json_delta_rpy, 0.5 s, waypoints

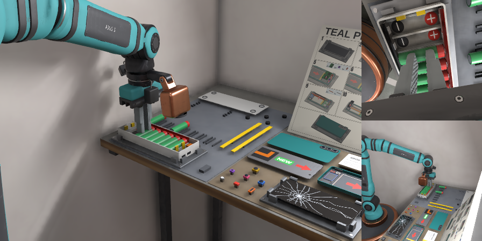R 627 -162 844, 0 0 -100, 82 -58 0, 14. Camera -405 -367 1337, 90 10 -41, 10 -100 -2

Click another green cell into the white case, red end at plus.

{"arm": {"position": {"x": 11.5, "y": -15.3, "z": 16.7}, "rotation": {"roll": 0.0, "pitch": 0.2, "yaw": 0.0}}}
